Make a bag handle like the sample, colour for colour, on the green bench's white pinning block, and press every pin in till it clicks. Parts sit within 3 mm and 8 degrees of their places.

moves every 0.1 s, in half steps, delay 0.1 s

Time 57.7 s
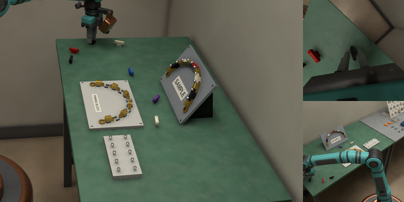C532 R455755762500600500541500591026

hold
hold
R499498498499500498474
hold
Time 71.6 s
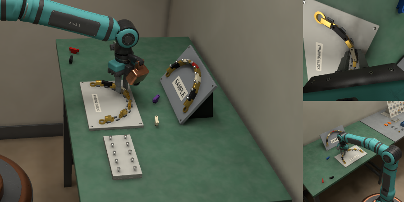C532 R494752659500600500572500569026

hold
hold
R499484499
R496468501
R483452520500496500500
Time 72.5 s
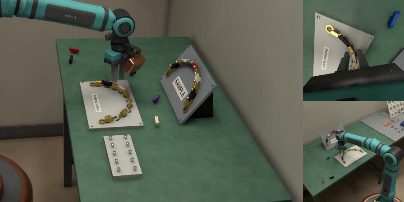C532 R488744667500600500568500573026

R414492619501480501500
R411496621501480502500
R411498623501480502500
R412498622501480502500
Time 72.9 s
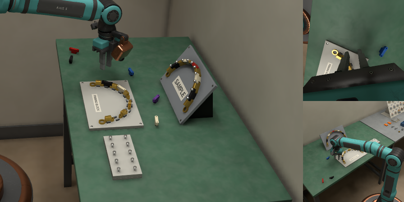C532 R473743689500600500558500581026

R413498622501480502500
R411498623503480501500
R412498622503478501500
R412498622503478501500
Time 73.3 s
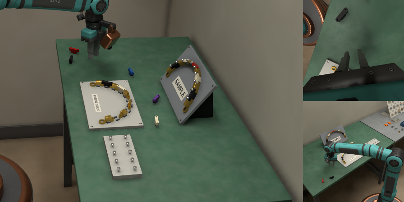C532 R461743707500600500550500587026

R412500622501480502500
R414504621501480502500
R419508614501482502500
R435520590502484499500
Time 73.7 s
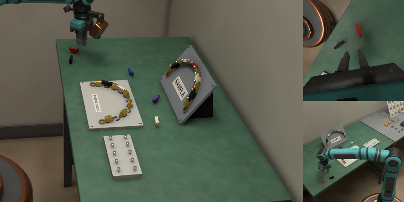C532 R447743727500600499540501592026

R454528562502488499500
R474530532
R488522513
R495512504
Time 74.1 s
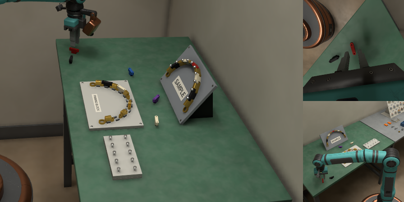C532 R439748737501600500534500594026

hold
hold
hold
hold
R497512497500496500500
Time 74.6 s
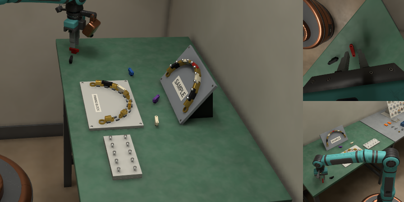C532 R439749738500600500533500594026

R494526496500494500500
R494532496
R497528497
R497516497
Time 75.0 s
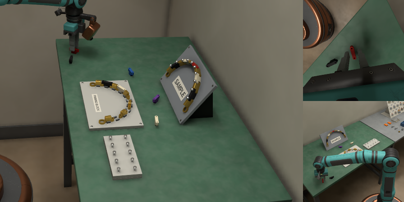C532 R439753737500600500531500595026

R499508498
R497502499
hold
R497498499500500500474
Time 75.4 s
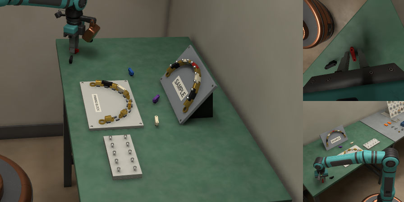C532 R439755737500600500531500595026

hold
hold
R499498498
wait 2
R497484499
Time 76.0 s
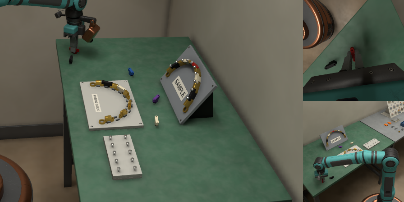C532 R439755737500600500531500595010

R499468496500498500500
R506444486500488500500
R518428471500476500500
R539430442500456500500
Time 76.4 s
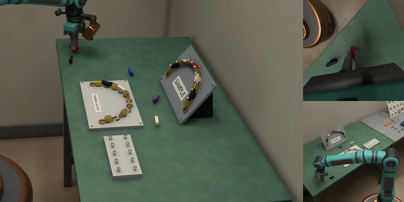C532 R439750736500600500528500596010

R558444412500440500500
R574466392500430500500
R580482381500426500500
R584492378500424500500
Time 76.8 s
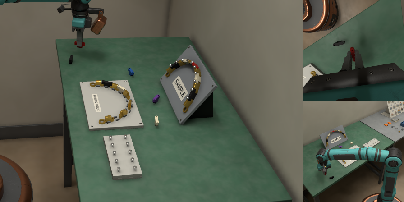C532 R449742723499600500495500600010

R583494378500422498500
R584498377500422498500
R584498376499422497500
R585500376498424499500
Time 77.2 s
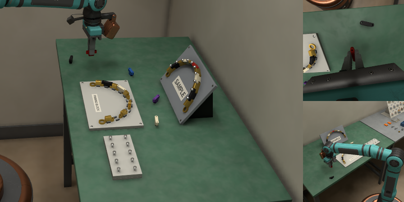C532 R461741706499600501458499591010

R584498378498424499500
R583498377498424499500
R582498377499422499500
R584500375499422498500
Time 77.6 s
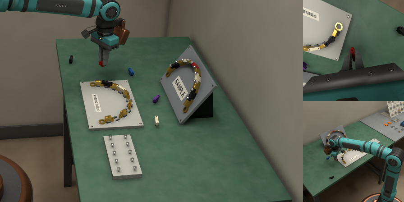C532 R475741686499600501423499564010

R584500377499422498500
R586498378499424498500
R584498378499424498500
R583504380500424498500
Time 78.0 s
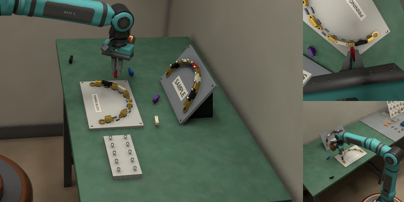C532 R489741666500600501403499525010

R577512388498430500500
R557528416498446500500
R536540448498466500500
R516538476
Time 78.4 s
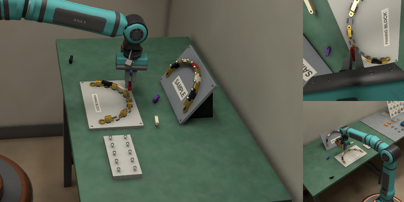C532 R502743648499600501401499486010

R504528491
hold
hold
hold
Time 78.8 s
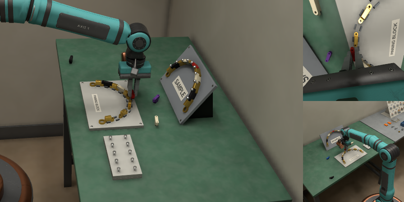C532 R504748645500600500402500479010

hold
R498502500500498500500
R494506499
R488508497
R482504496
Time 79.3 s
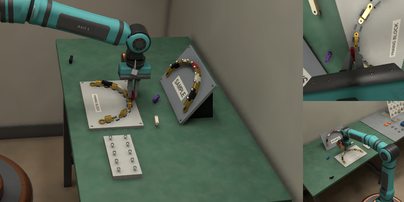C532 R504750645500600500402500478010

R485502494
R489502495
R493506496
R494508499
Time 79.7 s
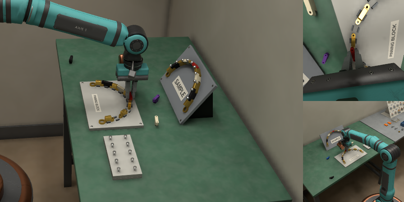C532 R502750645500600500402500478010

R496508499
R498506500500500498516
hold
hold
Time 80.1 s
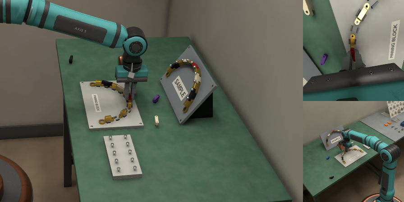C532 R502752645500600500402500478018

R498498500500500500500
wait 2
R498484500
R501472496
R512456484500502500500
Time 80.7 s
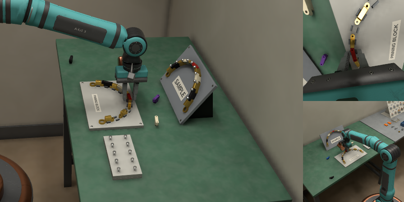C532 R502752645500600500402500478026

R526452467500506500500
R548458441500508500500
R566470420500512500500
R579484404500512500500
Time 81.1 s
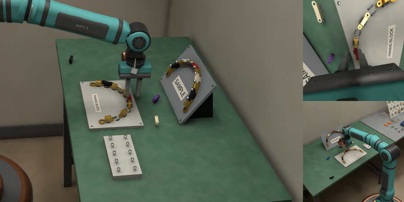C532 R507744639500600500402500481026

R584492398500514500500
R582502400500512500500
R576510408498512500500
R557522431
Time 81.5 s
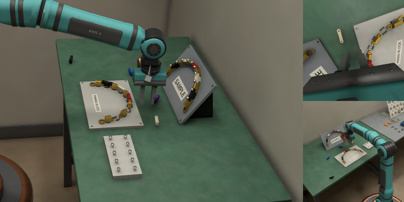C532 R521744623499600501401500488026

R535530456498506498500
R514526477
R505520490
hold
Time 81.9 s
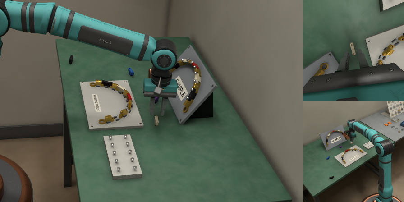C532 R527748615500600500400500491026

hold
hold
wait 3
R498498502
hold
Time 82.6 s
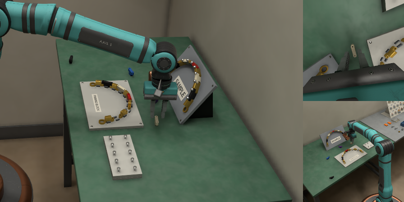C532 R527749615500600500400500492026

hold
hold
R498512500
R496526502500502500500
R496532502
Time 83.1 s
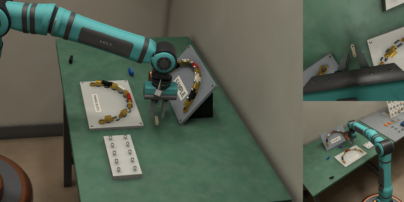C532 R527750615500600500400500492026

R498526500
R498516500
hold
R498502500
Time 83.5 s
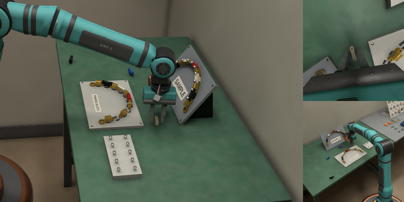C532 R527755615500600500400500492026

hold
R498498500500500500474
hold
hold
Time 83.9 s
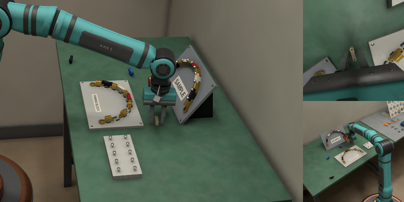C532 R527755615500600500400500492019

hold
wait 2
R498484500
R496468500
R490442505500508500500
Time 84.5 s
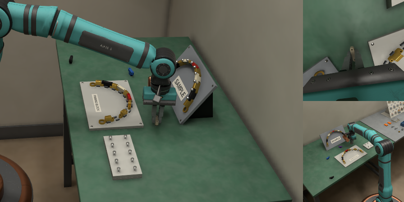C532 R527754615500600500400500492010

R475426512500518500500
R444430528500532500500
R410446544500542500500
R388474557500550500500
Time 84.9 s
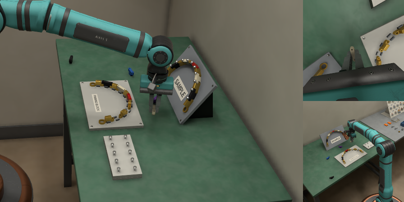C532 R520743619500600500400500507010

R386498558500550500500
R413524543500538502500
R446538526500524502500
R476538511
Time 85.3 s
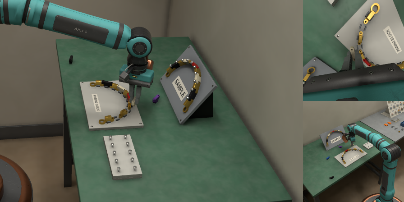C532 R504745627500600500405500530010

R491526505
R496512501
hold
hold
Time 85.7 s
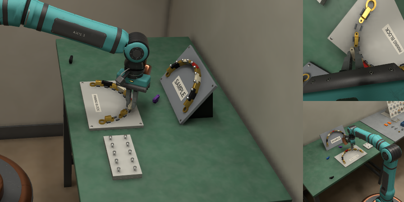C532 R503749627499600500405499532010

hold
R496502501
R494506502
R489508504
R483504506
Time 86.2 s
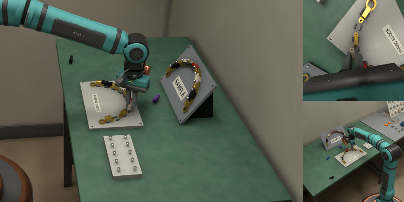C532 R503750628499600500405500532010

R483502506
R487502504
R492506501502502499500
R496508499
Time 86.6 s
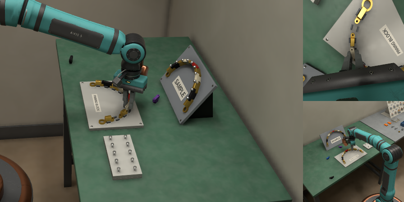C532 R501751628500600500405500532010

R497508499
R498506501499500498516
R498504501
hold
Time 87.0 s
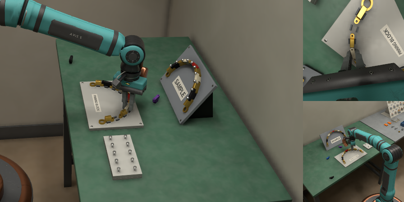C532 R501752628500600500405500532026

hold
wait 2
R497484499
R497468503
R484452520500498500500
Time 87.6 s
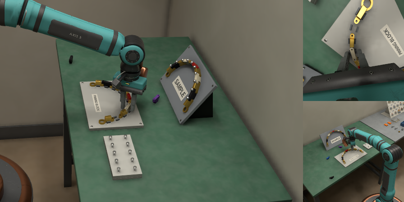C532 R501751628500600500405500532026

R467448545500494500500
R445456575500490500500
R427470600500488500500
R418484614500488500500
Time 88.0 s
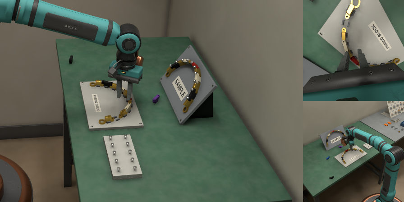C532 R495744636500600500404500529026

R412494619501488502500
R411496622502488501500
R411498622502488501500
R412498622502488500500
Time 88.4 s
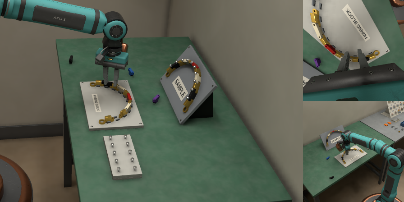C532 R481743656500600500403500523026

R412498622502486500500
R410498622502486500500
R410498622502486502500
R410498622502488502500
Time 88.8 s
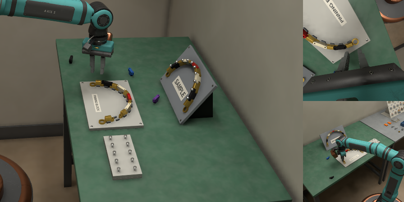C532 R466743679501600500401501514026

R410498622502488502500
R410498624502488502500
R410500622500488502500
R412504620500488500500
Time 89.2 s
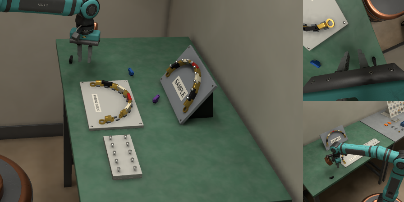C532 R453743696500600500400500508026

R418510614502488500500
R435520590502490500500
R454528562502492502500
R475530533
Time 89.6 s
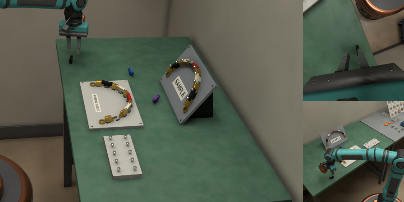C532 R441745714501600499400501502026

R488524514
hold
hold
hold
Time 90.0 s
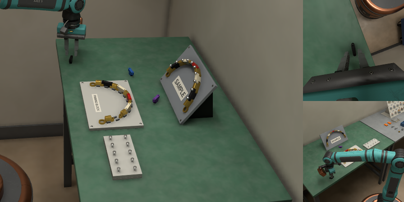C532 R439749717500600500400500500026

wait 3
R498498498
hold
hold
R496512494500504500500
R496526492500508500500
R496532492500508500500
R496528496
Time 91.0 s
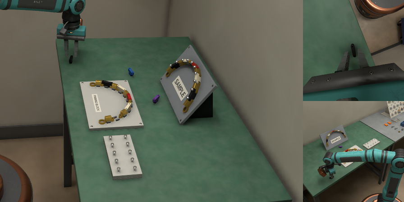C532 R439751716500600500400500502026

R496518498
R498508498
hold
hold
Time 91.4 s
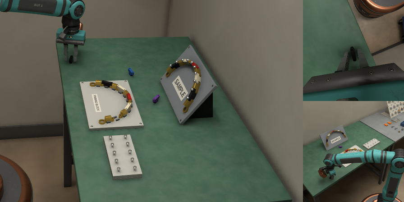C532 R438755716500600500400500504026

R498498498500500498474
hold
hold
hold
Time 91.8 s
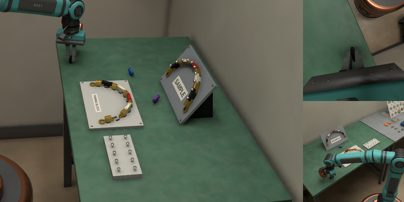C532 R438755716500600500400500504010

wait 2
R498484498
R500468498502502500500
R504446490502504500500
R511432476500508500500
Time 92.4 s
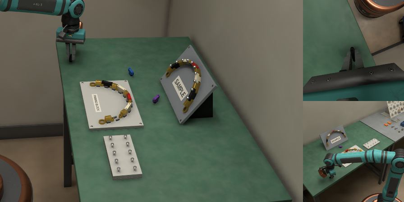C532 R438753716500600500400500505010

R525434445500514500500
R543446413500522500500
R556464389500526500500
R561478378498528500500
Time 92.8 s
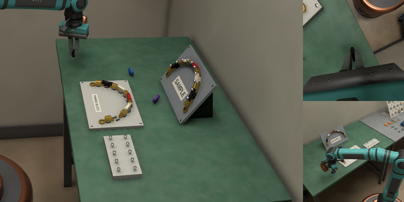C532 R443743706500600501401500513010

R562490375498528500500
R563494374498528498500
R564498372498528499500
R564498372498528499500
